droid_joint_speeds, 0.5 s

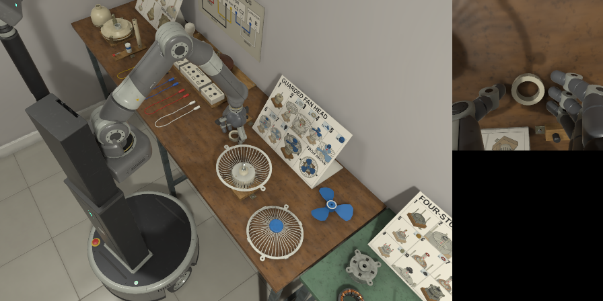R joints 22 41 -2 109 -7 35 -103, 533 -203 25, 0 0 -100, 35 94 0, 74, tips 0 -50 176, 30 47 178, 0 47 178, -30 47 178. Torso joints 768. Base. Camera -333 -897 1388, 45 39 -80, 65 -76 0

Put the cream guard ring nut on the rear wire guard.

[0.00, 0.00, 0.00, 0.00, 0.00, 0.00, 0.00, 0.69, 0.000, 0.038, -0.004, 0.000, -0.028, -0.002, 0.000, -0.029, -0.002, 0.000, -0.029, -0.002, 0.000, 0.000, 0.000, 0.000]
